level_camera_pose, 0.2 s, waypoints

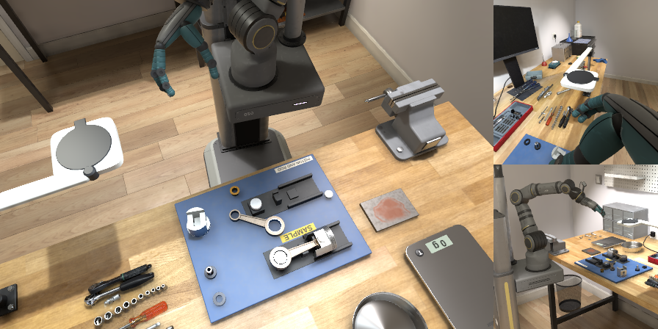R -100 377 384, 33 74 -58, -93 14 -34, 64, tips 13 1 105, 20 78 105, 5 79 105. Base. Camera 766, -2 86 51, 100 3 0
R475594346533574442407514466064t500500500i500500500m500500500 B500500500

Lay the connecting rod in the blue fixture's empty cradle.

R482599336535579450414506449066t500499500i500501500m500501500
